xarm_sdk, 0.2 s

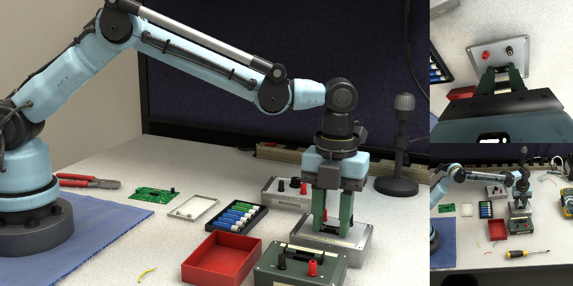R 487 193 50, 0 0 -100, 100 3 0, 32. Camera 672 -539 421, -46 84 -30, 88 47 -1
arm.set_servo_cartesian([486.8, 193.5, 49.6, -179.9, 0.2, 92.0])
arm.set_gripper_position(288)

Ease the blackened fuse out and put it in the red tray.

arm.set_servo_cartesian([486.9, 193.4, 48.6, -180.1, 0.1, 92.0])
arm.set_gripper_position(199)
